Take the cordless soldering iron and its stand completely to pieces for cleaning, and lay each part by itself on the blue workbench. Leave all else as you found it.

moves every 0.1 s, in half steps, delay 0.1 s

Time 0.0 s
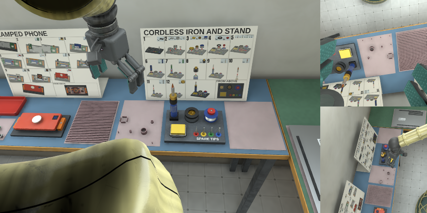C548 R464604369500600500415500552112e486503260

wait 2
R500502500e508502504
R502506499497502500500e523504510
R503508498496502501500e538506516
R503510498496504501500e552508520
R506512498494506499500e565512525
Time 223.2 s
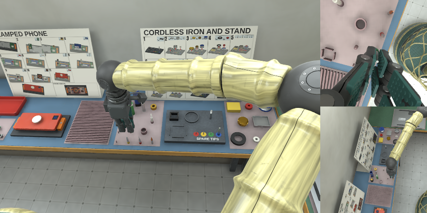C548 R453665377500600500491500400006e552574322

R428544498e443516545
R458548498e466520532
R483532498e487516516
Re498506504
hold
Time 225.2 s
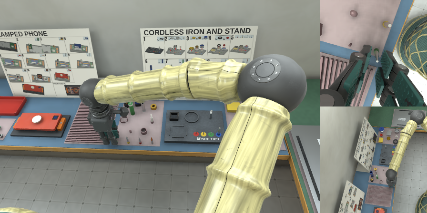C548 R442679377500600500491500400019e544579330

hold
R500472500e503494495
R504444499e510482484
R528432501e526472469
R557438501e545474457
R586456503e562486449
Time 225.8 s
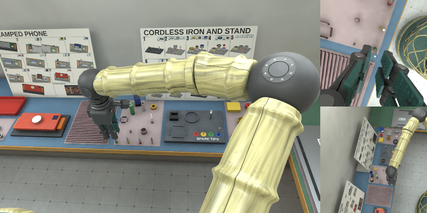C548 R448667377500600500491500400019e550574324

R601478502e572500446
R606492503499500498500e574508445
R605498504e569510446
R605500504e568512444
R606498503e565512441
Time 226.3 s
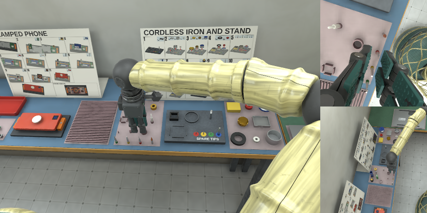C548 R476664377500600500491500400019e569576308

R606498503e563514441
R604498502e558518441
R604498502
R606498503
R606498503e547514440
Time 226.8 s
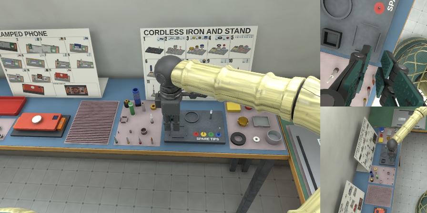C548 R505663377500600500491500400019e584580291

R605498504e545518441
R605498504e539520446
R601500502e534518450
R582508501e528516461
R560516501e519514475
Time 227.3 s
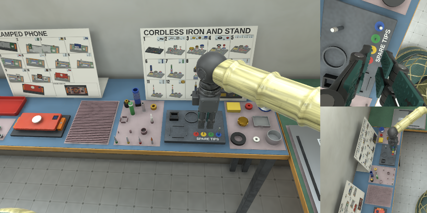C548 R531663377500600500491500400019e595585277

R530514502
hold
hold
hold
R502522499
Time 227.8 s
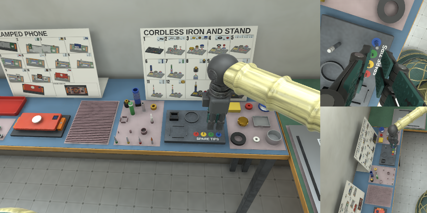C548 R535665377500600499491499400019e596587276

R506544498
R506550498
R504540499e507524502
R502522499
R500508500
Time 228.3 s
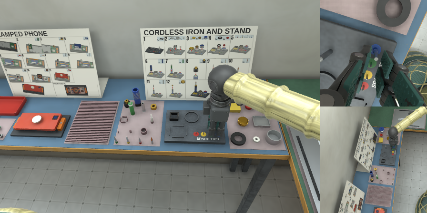C548 R537675376500600499491499400019e597591277

hold
hold
R500500500500500500481
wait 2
R498498501
hold
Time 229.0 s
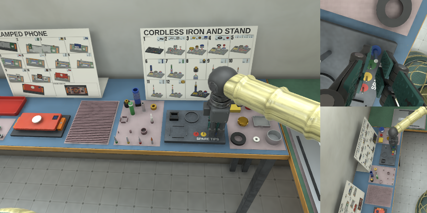C548 R536675376500600499491499400017e597591277

hold
hold
hold
R500492500
R500482500
R500472500
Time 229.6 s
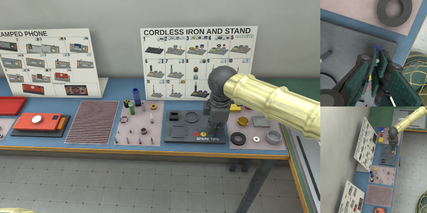C548 R536674377500600499491499400006e597590277

R494466499
R474458503
R448456505e482478522
R418470509e472478539
R396490510e463482557
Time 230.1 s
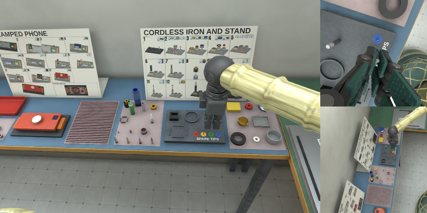C548 R529664377500600500491500400006e593584281

R387504512e456488567
R386510511e454490567
R388512509e451490567
R391510510e446490568
R389510511e442492569
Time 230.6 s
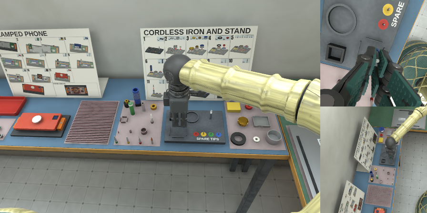C548 R499666381501600499491499400006e579581300

R389512511e438494567
R389512511e435498566
R388510509e431496564
R388510509e427496562
R389512511e424502562
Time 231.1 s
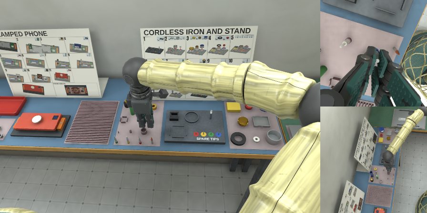C548 R470669384501600500491500400006e560579318

R389512511e422502559
R393512510e421502555
R411518506e433508545
R437524504e452512533
R470516503
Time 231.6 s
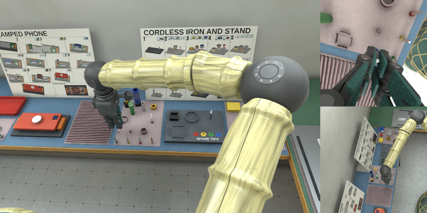C548 R443673387501600499491500400006e541581332

R491504502
hold
hold
hold
hold
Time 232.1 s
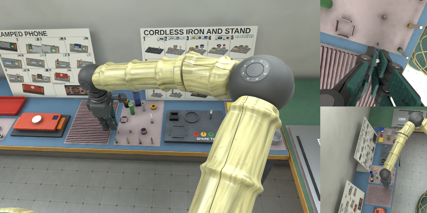C548 R441675388500600500491500400006e541581333

R509504498
R515510496
R512514496
R504516499
R500516500
R500518500
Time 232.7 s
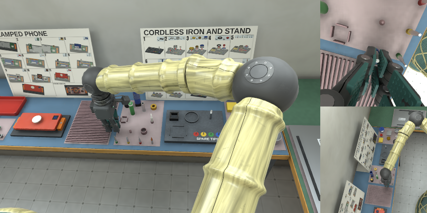C548 R443678387500600500491500400006e542582333

R500510500
hold
hold
R500500500500500500514
R500500500500500500513
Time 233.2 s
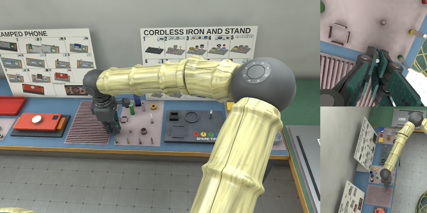C548 R443679387500600500491500400006e542583333

hold
hold
hold
hold
R500486500e505498496
R500470500e507492492
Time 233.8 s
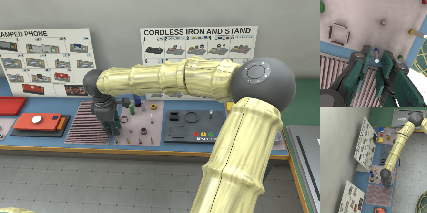C548 R443679387500600500491500400019e542583333

R500454500e506480488
R497450500e501476489
R499466498e504484492
R500488500500500500500
hold
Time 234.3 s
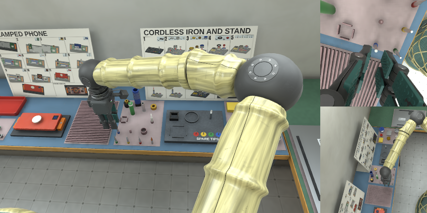C548 R443669387500600500491500400019e543579331

hold
R499468498500500500540
R500436500500500500540e502470483
R500420500500500500540e504466479
R502424499500500500540e501468482
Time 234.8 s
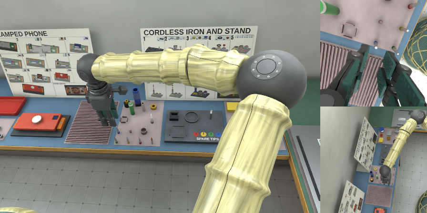C548 R443661387500600500491500400048e543574328

R500432500500500500540e500472484
R500444500500500500538e499478488
R500470500
R500490500
hold
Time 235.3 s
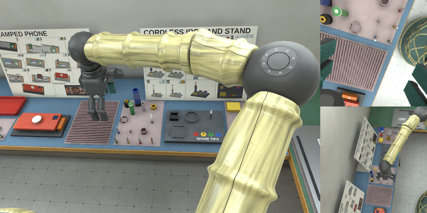C548 R443647387500600500491500400112e543569325

hold
hold
hold
hold
hold
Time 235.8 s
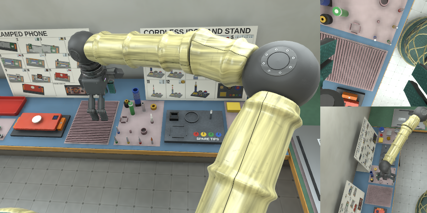C548 R443647387500600500491500400112e543569325

hold
hold
hold
hold
hold
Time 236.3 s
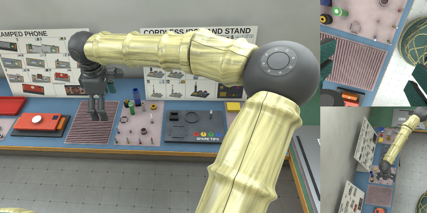C548 R443647387500600500491500400112e543569325

done
